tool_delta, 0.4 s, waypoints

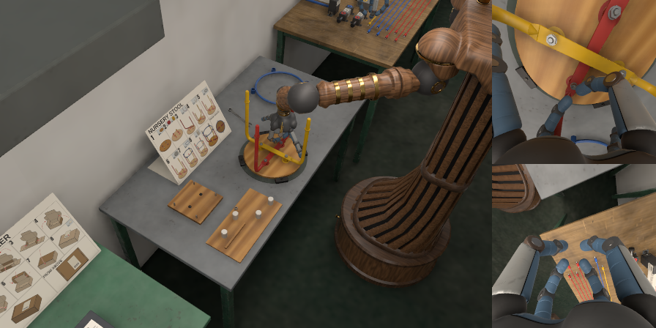R 655 1191 2082, 0 100 0, 13 0 99, 40, tips 0 -30 179, 30 0 179, 0 30 179, -29 0 178. L 180 1514 1480, 1 100 4, -81 3 -58, 16, tips 0 18 163, 145 0 158, 0 -18 163, -146 0 158. Base. Camera 1579, 1 75 66, 100 -1 0

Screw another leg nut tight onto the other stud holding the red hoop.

R500500500500500500501i500500500m500500500r500500500 L500499493498503501501t500500500i500500500m500500500r501500501 B500500500
